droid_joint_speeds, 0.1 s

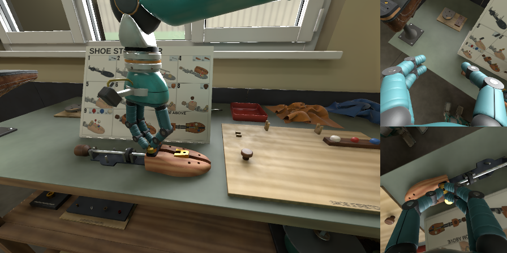R joints 99 27 -83 82 -92 77 -160, 476 41 77, 1 4 -100, 56 83 4, 1, tips 0 -9 144, 12 9 146, -12 9 146. L joints 60 87 -31 126 -117 84 -21, 506 349 259, 60 16 -79, 26 -97 0, 69, tips 0 44 145, 12 -43 147, -12 -43 147. Torso joints 459. Base. Head -7 28. Camera 196 -11 254, 88 -11 -46, -12 -99 0

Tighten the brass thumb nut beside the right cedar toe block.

[0.02, -0.02, 0.01, -0.02, 0.01, 0.02, 0.00, 0.92, 0.000, -0.011, 0.000, 0.000, 0.000, 0.000, 0.000, 0.000, 0.000, 0.00, 0.00, 0.00, 0.00, 0.00, 0.00, 0.00, 0.45, 0.000, 0.000, 0.000, 0.000, 0.000, 0.000, 0.000, 0.000, 0.000, -0.001, 0.000, 0.000, 0.00, 0.00, 0.00]
